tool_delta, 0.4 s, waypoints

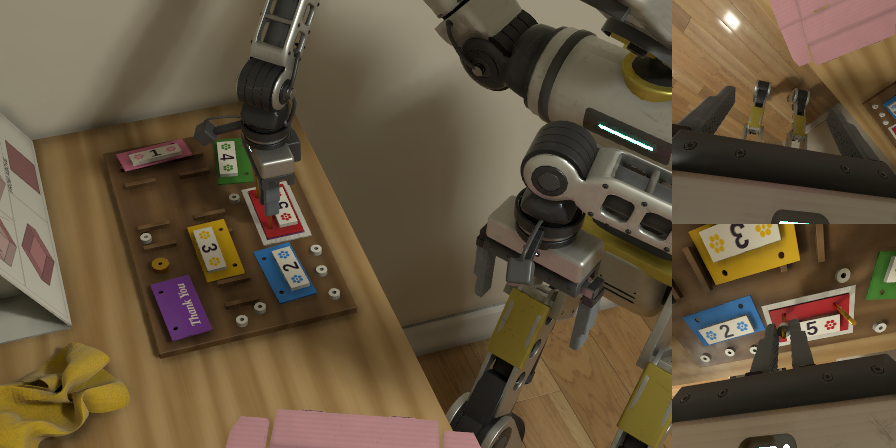R -83 1088 1212, 0 100 0, -32 0 95, 15. L 221 891 822, 0 100 0, -77 0 63, 110. Base. Camera 1159, 1 68 73, 100 -1 0

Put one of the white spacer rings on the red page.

R500500535500499498497 L500500500 B500500500
